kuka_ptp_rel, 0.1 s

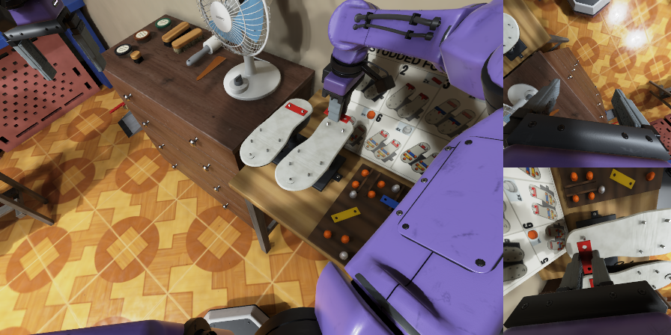R joints 123 53 34 78 -41 -80 -10, 556 -434 207, 0 0 -100, -69 72 0, 21. L joints 140 -3 23 61 17 -97 51, 588 100 417, 0 0 -100, 0 100 0, 94. Torso joints 811. Base. Camera 111 -238 681, 56 5 -83, -10 -99 -13

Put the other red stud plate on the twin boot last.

R: PTP_REL {A1 -0.38, A2 0.14, A3 -0.03, A4 0.02, A5 -0.33, A6 0.53, A7 -0.26}
R: GRIP(0.0)
L: PTP_REL {A1 0.15, A2 -0.01, A3 0.02, A4 0.17, A5 -0.01, A6 0.07, A7 0.03}
